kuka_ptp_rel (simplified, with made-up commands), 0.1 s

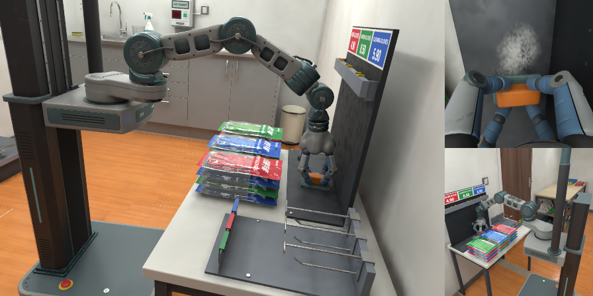R joints 20 -21 68 60 1 44 52, 755 -50 37, 14 0 -99, 62 -78 9, 41, tips 0 -30 156, 30 0 157, 0 30 157, -30 0 157. Torso joints 573. Base. Camera 526 -979 489, -8 92 -38, 99 11 7

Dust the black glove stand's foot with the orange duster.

PTP_REL {A1 -1.48, A2 0.04, A3 0.47, A4 -0.82, A5 0.26, A6 0.36, A7 1.23}
GRIP(25.9)
